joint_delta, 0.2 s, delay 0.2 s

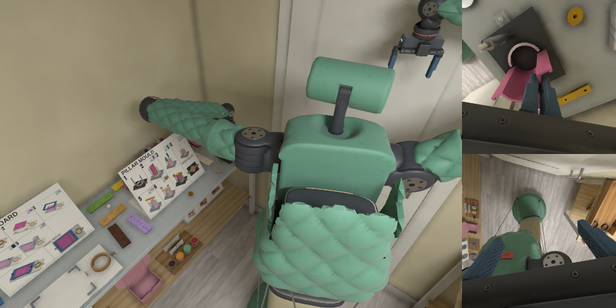R joints 11 132 37 135 151 -87 54, 347 -235 782, 0 0 -100, 0 -100 0, 110. L joints 81 66 -111 101 -100 62 -32, 691 490 104, 0 0 -100, 94 35 0, 5. Torso joints 878. Base. Camera -651 135 1289, 70 18 -69, 21 -98 -4

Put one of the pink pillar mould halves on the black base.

L499500500499501500500518 B500500500
